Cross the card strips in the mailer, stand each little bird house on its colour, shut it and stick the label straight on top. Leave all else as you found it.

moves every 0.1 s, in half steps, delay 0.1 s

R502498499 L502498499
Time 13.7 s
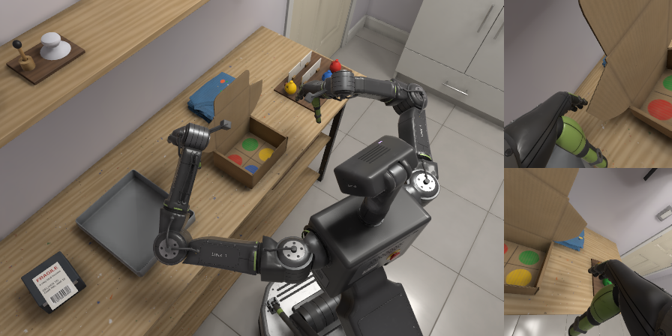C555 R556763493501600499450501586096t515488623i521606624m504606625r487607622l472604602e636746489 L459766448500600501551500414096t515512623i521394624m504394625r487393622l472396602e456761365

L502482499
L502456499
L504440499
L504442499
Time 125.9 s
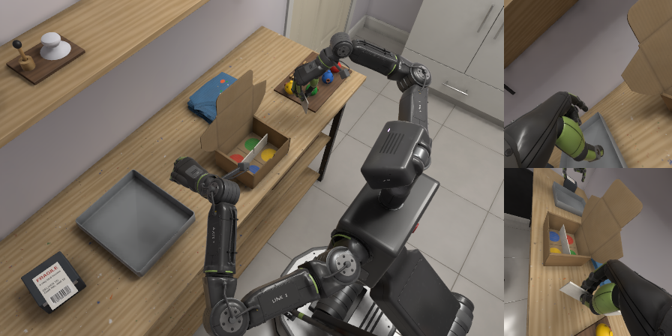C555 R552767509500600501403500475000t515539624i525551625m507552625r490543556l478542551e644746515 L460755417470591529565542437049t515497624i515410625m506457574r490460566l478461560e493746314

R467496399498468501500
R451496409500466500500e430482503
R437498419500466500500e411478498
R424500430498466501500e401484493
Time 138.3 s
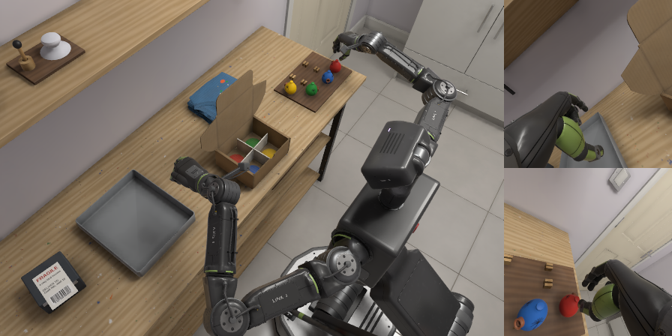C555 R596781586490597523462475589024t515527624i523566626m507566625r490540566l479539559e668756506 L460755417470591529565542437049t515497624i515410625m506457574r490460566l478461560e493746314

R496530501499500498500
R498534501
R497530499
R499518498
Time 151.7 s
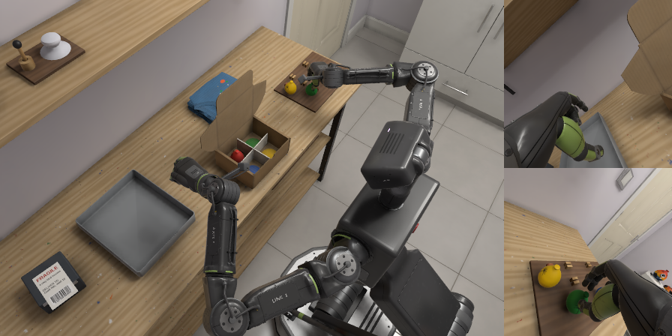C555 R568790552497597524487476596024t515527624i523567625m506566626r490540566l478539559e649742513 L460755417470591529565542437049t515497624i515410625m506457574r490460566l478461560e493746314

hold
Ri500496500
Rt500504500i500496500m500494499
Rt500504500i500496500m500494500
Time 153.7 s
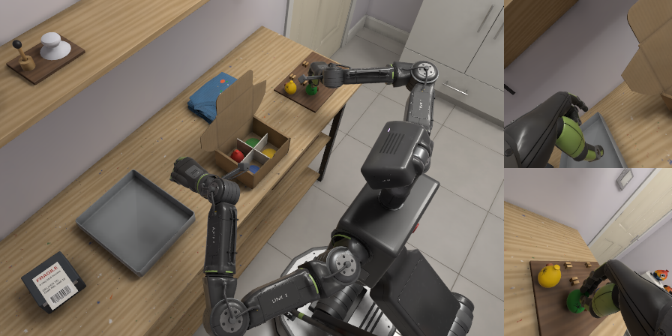C555 R568789552497597524487476596004t515535624i523552624m506557625r490540560l479540555e649742513 L460755417470591529565542437049t515497624i515410625m506457574r490460566l478461560e493746314

R489446493500490500500e503480495
R475430472502484499500r500501498l500501498e492474496
R462426451502480499500i499497499m500495498r500501498l500501498e486470496
R459434429500480500500t500509498m500494498e480468496
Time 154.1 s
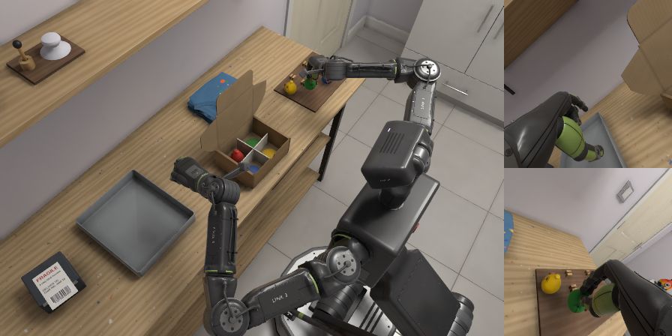C555 R563778548494597524478476594004t515536624i523552625m506557625r490541558l478541553e649739512 L460755417470591529565542437049t515497624i515410625m506457574r490460566l478461560e493746314

R462448413500484500500t500510497i499496498m500493497r499501499e475466495
R466458406500486500500t500511497e469462493
R472466402500490500500t500512496i499496499m499492497r499502499e466462492
R473472400500494500500e457458490
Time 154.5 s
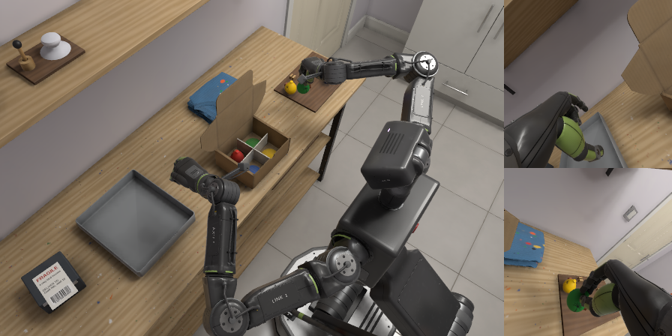C555 R555767529492597523467476591003t515536624i523551624m507557625r490542556l478541551e644731511 L460755417470591529565542437049t515497624i515410625m506457574r490460566l478461560e493746314

R470476398e446454488
R463480401e431448482
R457484402498502501500e418448473
R446488408498506501500e403450465
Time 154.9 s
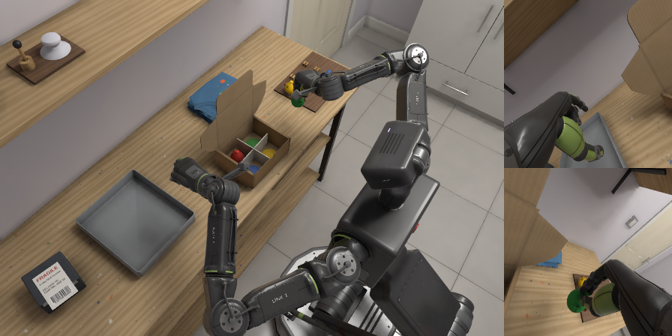C555 R547762507491597523465475590003t515536624i523551625m506557626r490543556l478542551e632721508 L460755417470591529565542437049t515497624i515410625m506457574r490460566l478461560e493746314

R433492418498510501500e390458457
R417498436500514500500e384470450
R408504453500516500500e383486448
R403512472498518501500e387502447
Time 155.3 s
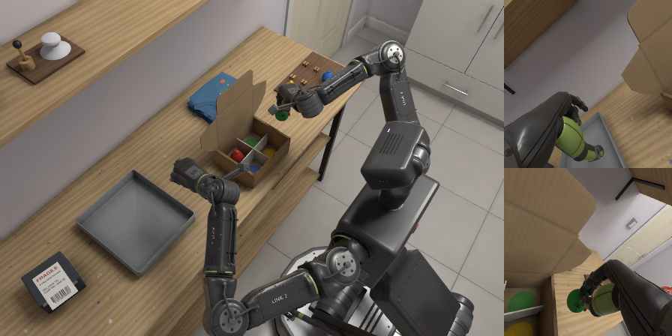C555 R531762491493597524474475593003t515536624i523551625m506557626r490543556l478542551e608711498 L460756417470591529565542437049t515497624i515410625m506457574r490460566l478461560e493746314

R409518482498520501500e397512446
R430520484500518500500
R453518485501514502500
R481510491501508502500
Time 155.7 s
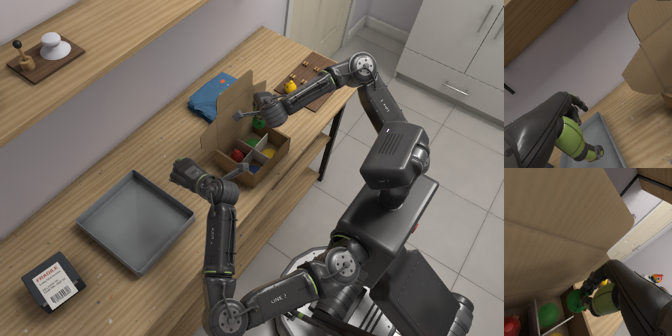C555 R512766487498597524487476596003t515536624i523551625m506557626r490543556l478542551e586713487 L460756417470591529565542437049t515497624i515410625m506457574r490460566l478461560e493746314

R497502499t499511496i500497499m500492496
hold
hold
hold
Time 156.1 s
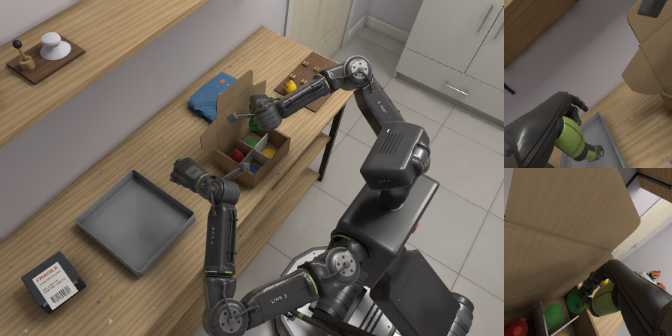C555 R511767486498597524489476596002t515536624i523551625m506557625r490543556l478542551e582715485 L460755417470591529565542437049t515497624i515410625m506457574r490460566l478461560e493746314

hold
hold
R505498503
hold
hold
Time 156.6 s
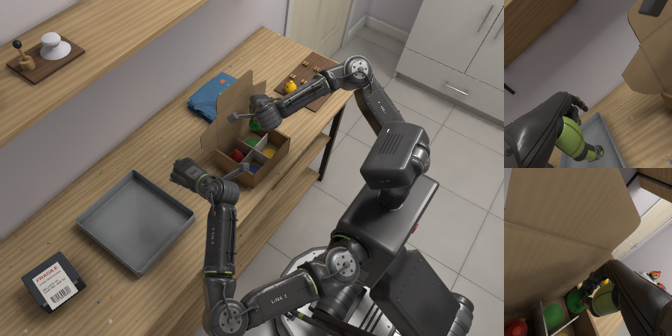C555 R511767486498597524489476596002t515536624i524551625m506557625r490543556l478542551e582715485 L460756417470591529565542437049t515497624i515410625m506457574r490460566l478461560e493746314

hold
R497520499
R496546499
R496566501t498511497
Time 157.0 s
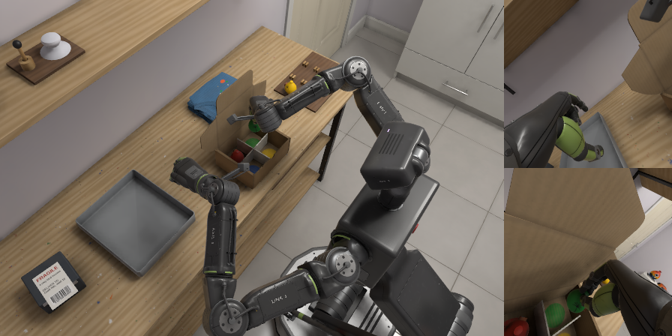C555 R510770486498597524489476596002t515536624i524551625m506557625r490543556l478542551e581716485 L460755417470591529565542437049t515497624i515410625m506457574r490460566l478461560e493746314

R500574500t498509497i499499499e478532505
R502566499t497507498m500493497e482526502
R503550501
R503534501
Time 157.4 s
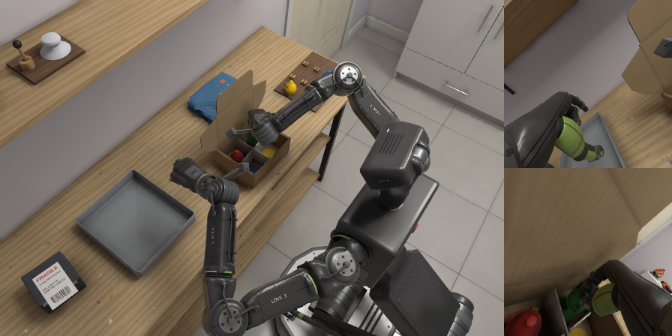C555 R510786486498597524489476596003t514536624i523551625m506557625r490543556l478542551e577722487 L460756417470591529565542437049t515497624i515410625m506457574r490460566l478461560e493746314

R502524499t499508497i501500500
R504512499
hold
R503498501
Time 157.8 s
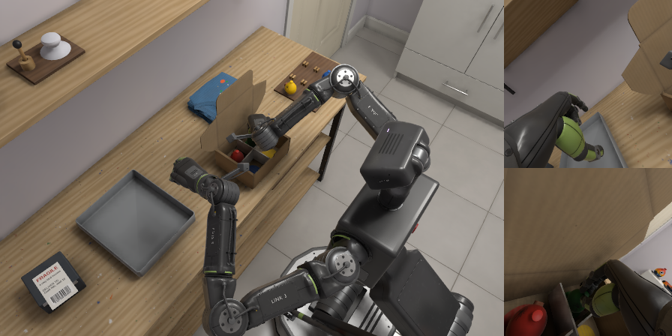C555 R510790486498597524489476596003t513536624i524551625m506557626r490543556l478542551e576725487 L460756417470591529565542437049t515497624i515410625m506457574r490460566l478461560e493746314

hold
Rt500506498m500495497
Rt500502499m500498499
Rt500499500i500501500m500501500
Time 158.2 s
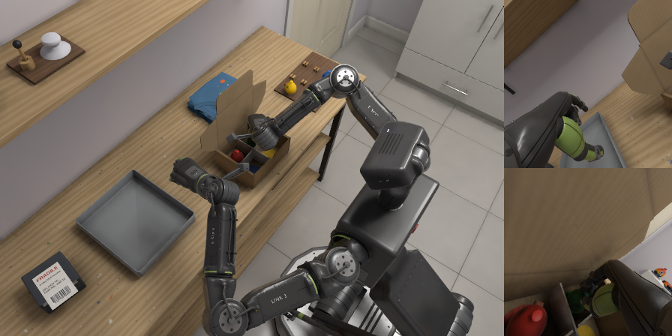C555 R510790486498597524489476596003t514536624i524551625m506557625r490543556l478542551e576725487 L460756417470591529565542437049t515497624i515410625m506457574r490460566l478461560e493746314

Rt500497500i500504500m500503500
Rt500495500i500506500m500505500
Rt501494500i501511500m500506499r500498504l500499502
Rt501498501i500508501m500504500r500499503l501498505
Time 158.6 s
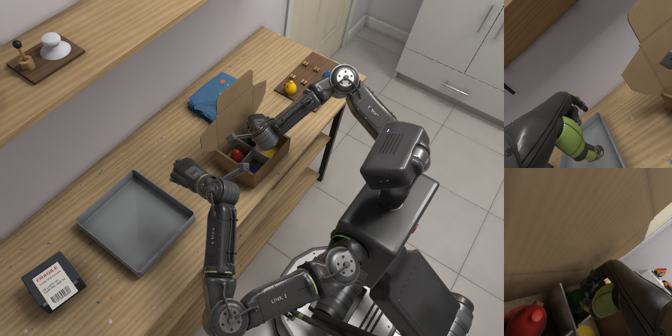C555 R510790486498597524489476596011t514532624i524556624m506561626r490543556l478542551e576725487 L460756417470591529565542437049t515497624i515410625m506457574r490460566l478461560e493746314

Rm500501500r500498507l500499504
Rr500500504
Rr500500504l501499503
Rr500500502
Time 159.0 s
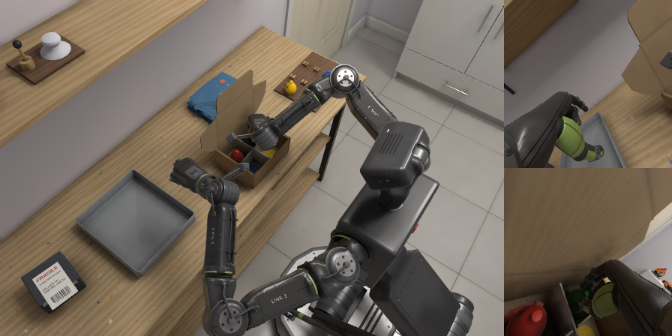C555 R510790486498597524489476596017t515531625i524562625m506563625r490541563l478540556e576725487 L460756417470591529565542437049t515497624i515410625m506457574r490460566l478461560e493746314

Rr500500502l501499503
Rr500500502
R504496499t500497500i500504500m500503500r500500502
R504480501l500500501
R509462501500496500500m500503500r500499501
R526446502500484500500
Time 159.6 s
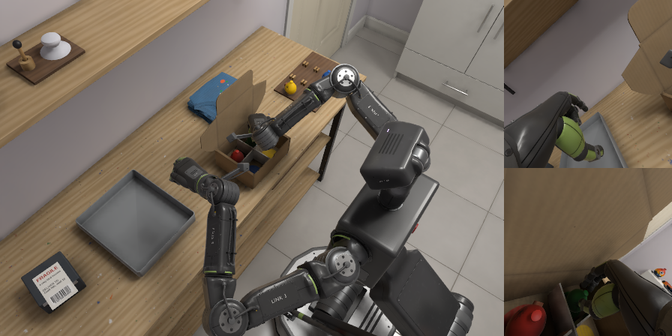C555 R510789486498597524489476596021t514529625i524565625m506565625r490541566l479539559e577725487 L460756417470591529565542437049t515497624i515410625m506457574r490460566l478461560e493746314

R544436507500474500500
R559430515501468502500e592456540
R570432524500466500500e610462545
R576438535500464500500e624482549
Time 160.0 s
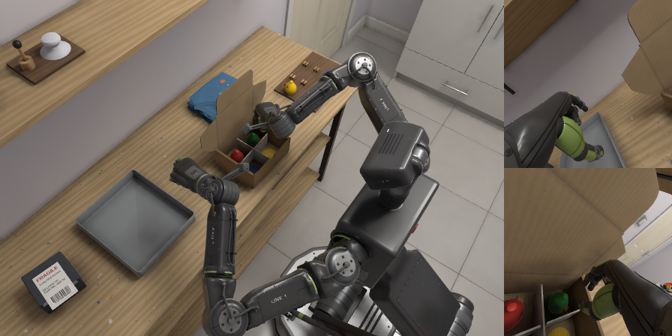C555 R518776488493597524473475593023t514528625i524566625m506566625r490540566l478539560e591717494 L460756417470591529565542437049t515497624i515410625m506457574r490460566l478461560e493746314

R577444545500464500500e633502551
R576454556499464498500e639524549
R575464565499464498500e641544542
R571478574500464500500e638562534
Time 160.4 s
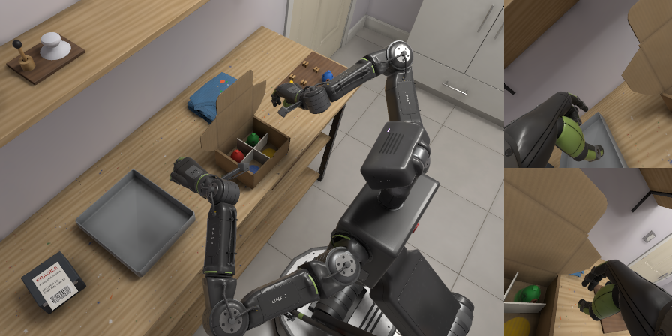C555 R534764497487597521448476582023t514528625i524566625m506566625r490540566l478539560e620716505 L460755417470591529565542437049t515497624i515410625m506457574r490460566l478461560e493746314

R569488581500464500500e631576522
R566500584502464499500e617584512
R562506585502464499500e601582500
R559512588500464500500
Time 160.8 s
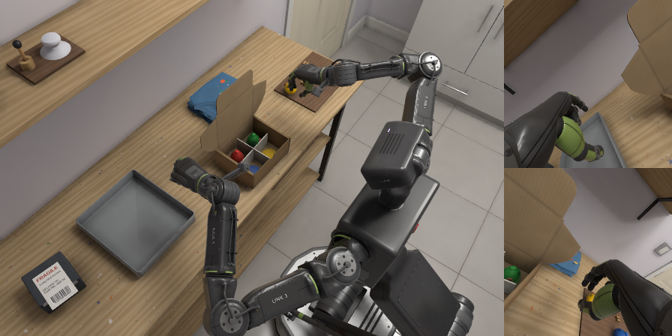C555 R549761514482597516427476564024t514528625i524566625m506566625r490540566l478539560e649733510 L460755417470591529565542437049t515497624i515410625m506457574r490460566l478461560e493746314

R555518588500464500500
R553524588502464499500
R552528586502464499500
R551530585502462499500
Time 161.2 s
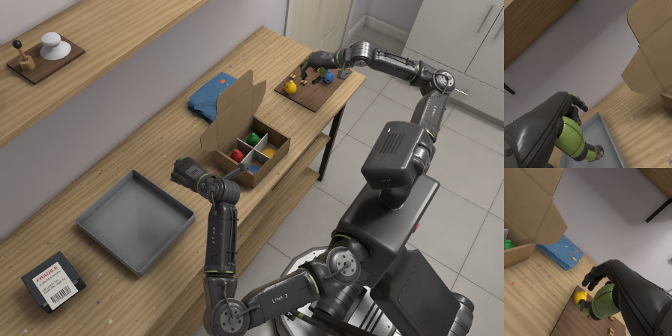C555 R561765533478597510413475542024t514528625i524566625m506566625r490540566l478539560e664748508 L460755417470591529565542437049t515497624i515410625m506457574r490460566l478461560e493746314

R551532585502462499500
R553534582502464499500
R552534578502462499500
R553532576502462499500
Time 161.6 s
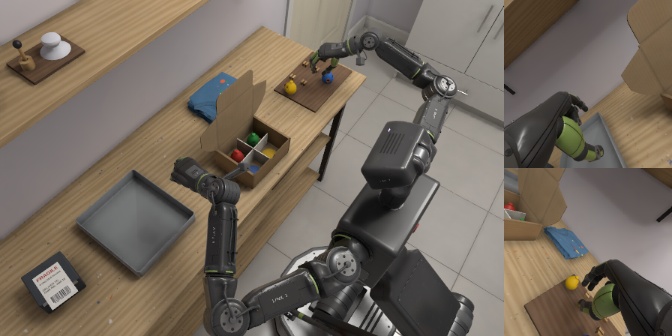C555 R573773552476597504405475517024t514528625i524566625m506566625r490540566l478539560e667752507 L460755417470591529565542437049t515497624i515410625m506457574r490460566l478461560e493746314

R554530571502466499500e455478518
R545524557502472499500
R531514540502480499500
R517508520502490499500
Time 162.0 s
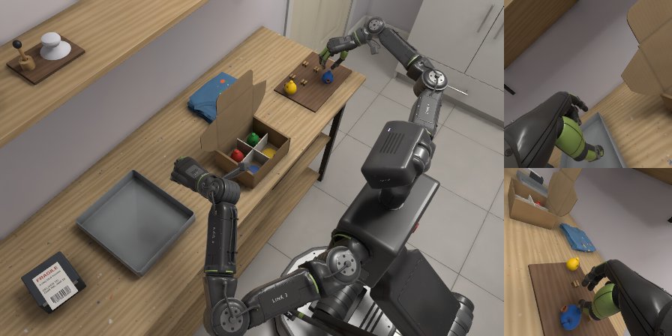C555 R584780567475597498403475492024t514528625i524566625m506566625r490540566l478539560e657748511 L460755417470591529565542437049t515497624i515410625m506457574r490460566l478461560e493746314

hold
R501496497
R501496497500500500500
hold
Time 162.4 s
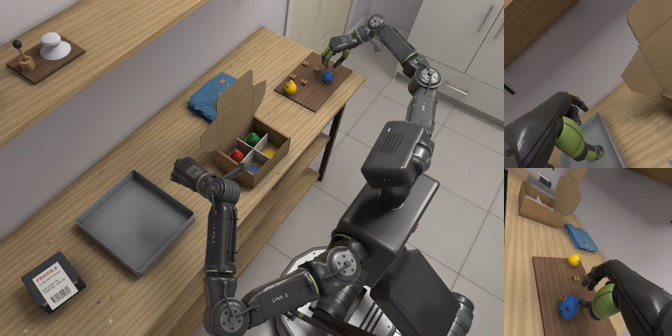C555 R586781570476597497404475487024t514528625i524566625m506566625r490540566l478539560e654748512 L460755417470591529565542437049t515497624i515410625m506457574r490460566l478461560e493746314

hold
hold
hold
R499496496
R498496494
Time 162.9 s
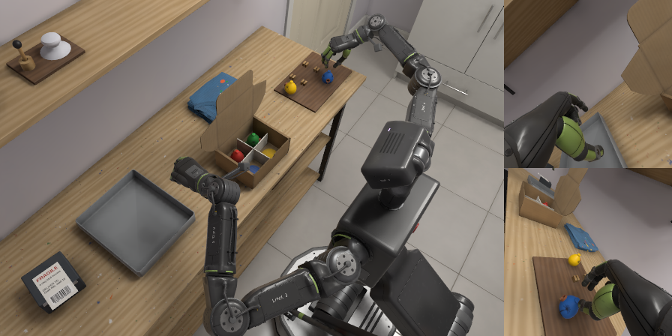C555 R587781570475597497404475487024t514528625i524566625m506566625r490540566l478539560e654748512 L460755417470591529565542437049t515497624i515410625m506457574r490460566l478461560e493746314

hold
hold
hold
R499516498
R500534500501498497500
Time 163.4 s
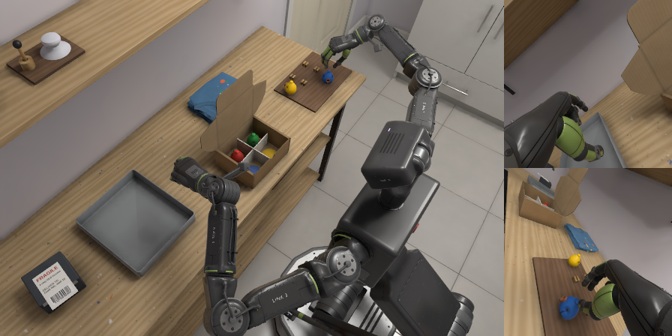C555 R586781569475597497404475487024t514528625i524566625m506566625r490540566l478539560e654748512 L460755417470591529565542437049t515497624i515410625m506457574r490460566l478461560e493746314

R500538500
R499532498
R501518497
hold
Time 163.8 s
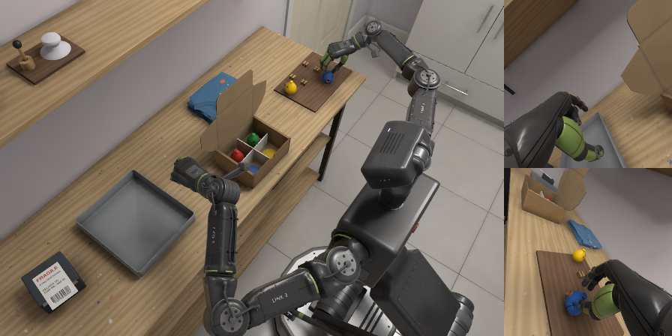C555 R586789570477597497404476486024t514528625i524566625m506566625r490540566l478539560e654750512 L460755417470591529565542437049t515497624i515410625m506457574r490460566l478461560e493746314

hold
Rt501502500i500495500m500495500
hold
Ri500495500m500495500
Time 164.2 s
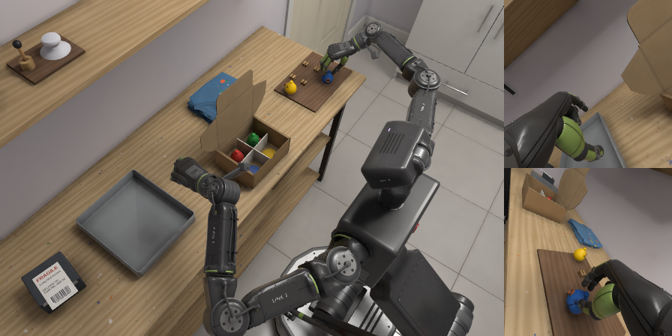C555 R586790570477597497404476486021t515528625i524564626m506564626r490540566l478539560e655751512 L460755417470591529565542437049t515497624i515410625m506457574r490460566l478461560e493746314

Ri500494500m500495500
Ri500495500m500495500
Ri500494500m500495500
Ri500494500m500494500
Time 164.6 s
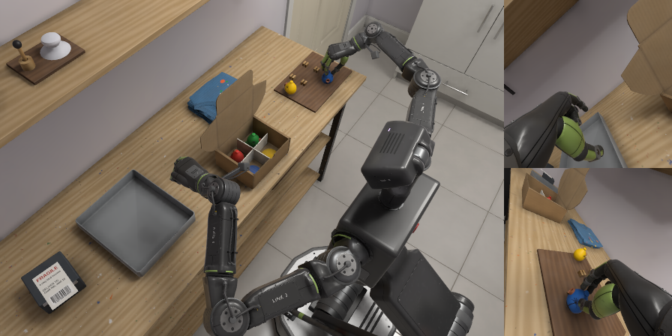C555 R587790570477597497404476486014t515529625i524558626m506558626r490540566l478539560e655751512 L460755417470591529565542437049t515497624i515410625m506457574r490460566l478461560e493746314

Ri500494500m500497500
Rt500505499i499499499m500498499
Rt500510498i499498499m500497498r500500498l501500499
Rr500500497l501500497
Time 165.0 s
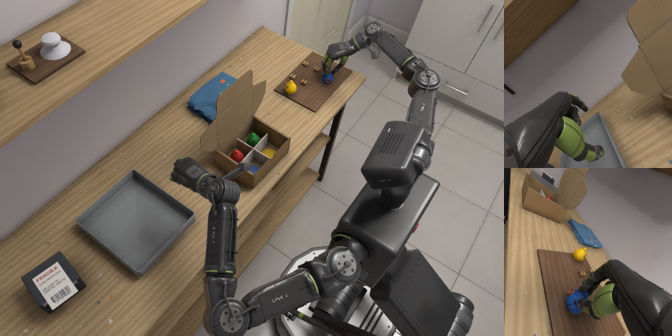C555 R586790570477597497404476486010t515530625i524553625m506556626r490540566l478539559e655751512 L460755417470591529565542437049t515497624i515410625m506457574r490460566l478461560e493746314

Rt500509498i499497499m500495498
Ri499496498r500500497
Rm499494497r500500497l500501498
hold
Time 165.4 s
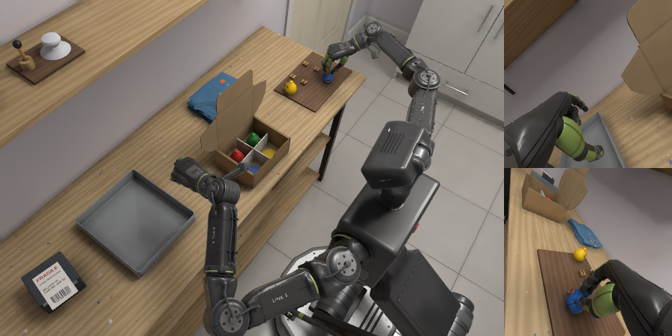C555 R587789570477597497404476486007t515533624i524553625m507556626r490540563l479539557e655750512 L460755417470591529565542437049t515497624i515410625m506457574r490460566l478461560e493746314

R499496498i499497499r500501498l500501498
R498474494500498500500t501507498m500494497
R492448488501496502500
R480430471501492502500t501507498r500501498
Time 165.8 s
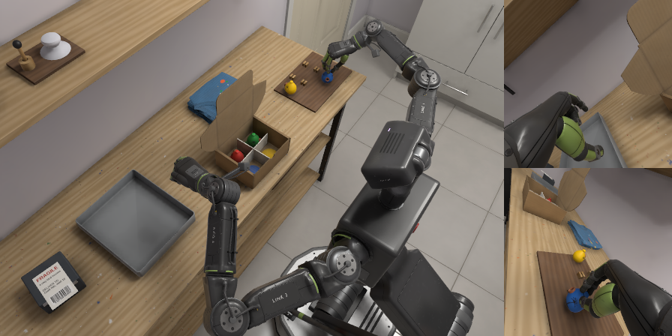C555 R586786569477597497404476486005t515534624i523552625m506555625r490541561l478540554e654750512 L460755417470591529565542437049t515497624i515410625m506457574r490460566l478461560e493746314

R468424451500490500500t500508498i500497499m500494497l500501498
R457430436500490500500t500509498m500493497r500501498e505478496
R450442426500488500500t500510497i499496499r500501498e506480494
R446456420500488500500t500511496m499491496r500501498l500501499e503486497
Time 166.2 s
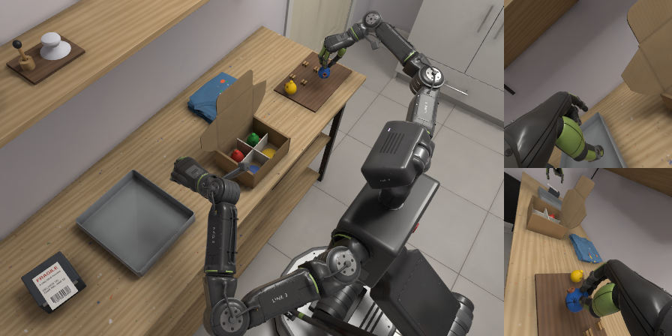C555 R578771558476597495405476478004t515534624i524552625m507555625r490542559l478541553e655746512 L460755417470591529565542437049t515497624i515410625m506457574r490460566l478461560e493746314

R445464419500490500500t500512496i499495498l500501499e501490497
R445470417498490501500i499495498r500501498e497490499
R444474415498490501500l500500499e492488500
R444478415500490500500e488486502
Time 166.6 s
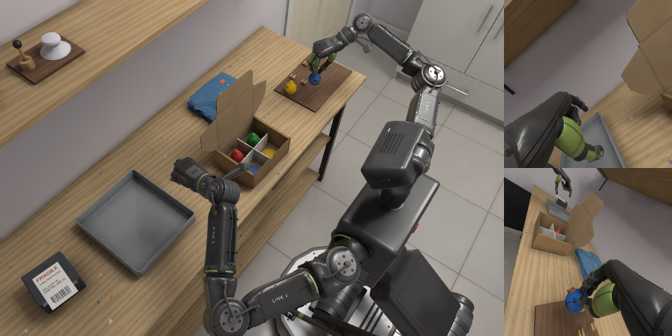C555 R566764540477597493407476471003t515535624i524551624m506555625r490543557l478542552e655743511 L460755417470591529565542437049t515497624i515410625m506457574r490460566l478461560e493746314

R444482415500490500500e482488503
R444486413500490500500e480484502
R445492412500490500500e476484503
R445494412499490503500e473480502
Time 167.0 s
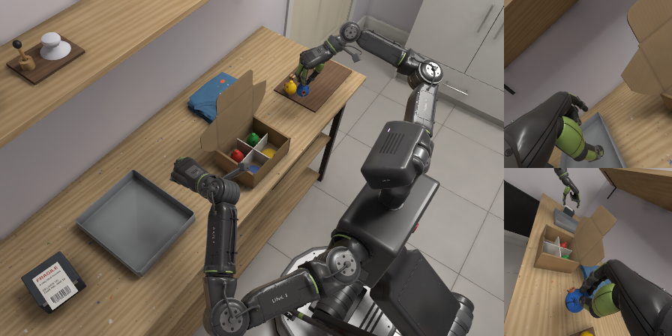C555 R553761521479597492410477464003t515535624i524551624m506555625r490543556l478542551e651740511 L460756417470591529565542437049t515497624i515410625m506457574r490460566l478461560e493746314

R445496412499490503500i499497499
R445498412500490500500
R445502412500490500500t499508498i499499500m500493497
R447504412498490501500t499509497m500492496e454474500
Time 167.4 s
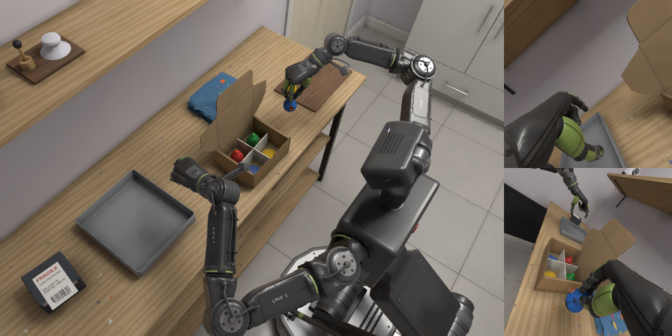C555 R540761502479597490413477457003t515535624i524551625m506555625r490543556l478542551e644735512 L460755417470591529565542437049t515497624i515410625m506457574r490460566l478461560e493746314

R448504414499490503500t499510497i499497499m500491496e449472497
R446504414501490502500t499512496i499496498e444472494
R446506414500492500500t499511497i499497499e437474492
R445508412500492500500t499509497i500498499m499492496e434476489
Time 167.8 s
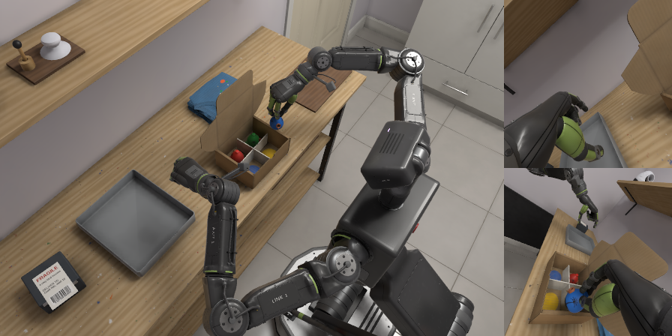C555 R528763483480597488416476450003t515534624i523551625m507555626r490543556l478542551e632729512 L460755417470591529565542437049t515497624i515410625m506457574r490460566l478461560e493746314

R446510414501490502500t499511497e428478485
R447510416501490502500t500512497i499497499m499490495e427480481
R450510421498492501500t500512496e430482478
R461510437498494501500t499508498i499499500m499492496
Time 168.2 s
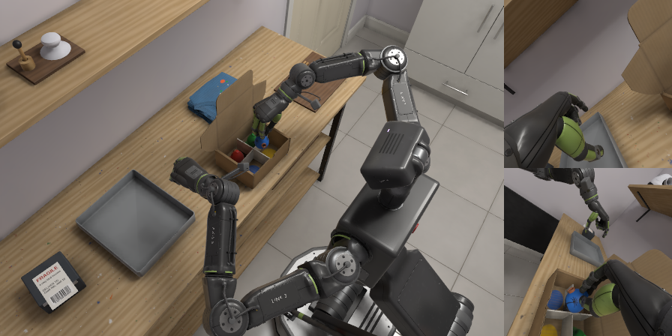C555 R515765464481597487420477445003t515535624i524551625m507555626r490543556l478542551e616724508 L460756417470591529565542437049t515497624i515410625m506457574r490460566l478461560e493746314

R474510456501496502500t499509497i500498499
R489504478501498502500t499508498
Ri500498499
Ri499499500
